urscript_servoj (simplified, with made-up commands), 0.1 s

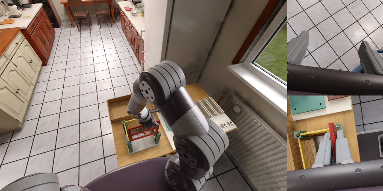R joints -22 9 37 113 136 -40 150, 334 -187 1128, 1 -48 -88, -100 -1 -1, 10. L joints 103 -8 58 133 125 45 -4, 132 438 1121, 47 49 -73, 72 -69 0, 94. Torso joints 902. Base. Camera 15 -21 1775, 63 -19 -75, -29 -96 0
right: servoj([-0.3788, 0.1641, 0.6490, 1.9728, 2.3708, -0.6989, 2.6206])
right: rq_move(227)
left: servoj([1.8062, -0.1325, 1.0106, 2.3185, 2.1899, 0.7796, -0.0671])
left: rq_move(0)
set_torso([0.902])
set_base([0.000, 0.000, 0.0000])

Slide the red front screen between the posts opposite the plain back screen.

right: servoj([-0.3777, 0.1767, 0.6467, 1.9654, 2.3794, -0.6988, 2.6103])
right: rq_move(254)
set_base([0.000, 0.000, 0.0001])
